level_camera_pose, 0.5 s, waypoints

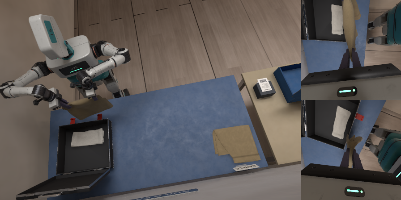R -695 1148 435, 15 99 1, -32 4 95, 12. L -513 1148 485, -12 99 -7, -32 3 95, 10. Base. Camera 1556, -11 92 36, 99 12 0
R326787359515599501468504595012 L372787371488599493468503595010 B500500500

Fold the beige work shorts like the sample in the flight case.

R326787359514599501468504595007 L372787371488599492468503595005 B500500410
